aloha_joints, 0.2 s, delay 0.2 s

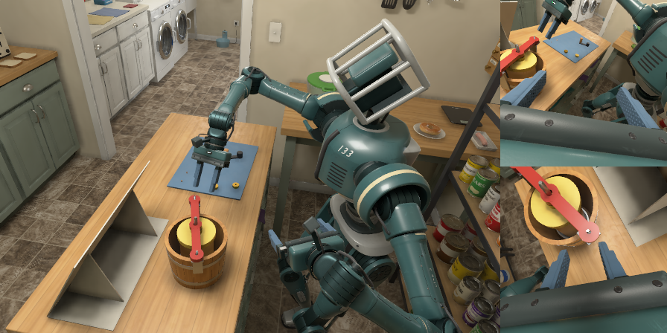R joints 104 39 -100 105 -85 54 12, 504 -52 1080, 29 45 -84, 82 -57 -2, 46. L joints -1 64 31 119 -41 87 -43, 313 262 1192, 6 -93 -35, -99 -9 8, 110. Torso joints 439. Base. Camera 553 764 1772, -18 -78 -60, -98 18 6
[-0.010, 1.114, 0.534, 2.081, -0.719, 1.517, -0.748, 1.00, 1.820, 0.677, -1.753, 1.829, -1.479, 0.935, 0.201, 0.42, 0.439, 0.000, 0.000, 0.000]

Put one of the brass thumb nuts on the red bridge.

[-0.009, 1.115, 0.534, 2.081, -0.718, 1.517, -0.747, 1.00, 1.851, 0.903, -1.886, 2.054, -1.752, 0.925, 0.582, 0.42, 0.439, 0.000, 0.000, 0.000]
